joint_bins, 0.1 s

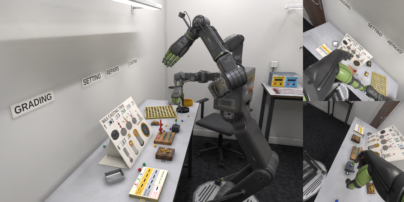R joints 79 9 -77 94 101 -69 -18, 336 128 166, -18 -4 -98, -22 98 0, 40, tips 15 6 121, 16 78 112, 7 43 75, -10 40 66, -22 39 60. L joints 56 128 3 105 125 -98 107, 230 410 557, 61 -50 -62, -29 -86 42, 96, tips 15 12 123, 21 -106 124, 4 -106 125, -13 -107 122, -28 -104 102. Torso joints 452. Base. Camera -387 1381 697, 59 -74 -32, -79 -61 -3

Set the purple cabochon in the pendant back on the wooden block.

125 118 126 110 127 129 118 70 129 131 126 128 128 128 128 128 128 128 128 128 128 128 128 128 128 128 128 128 128 128 255 128 128 128 128 128 128 128 128 128 128 128 128 128 128 128 128 128 128 128
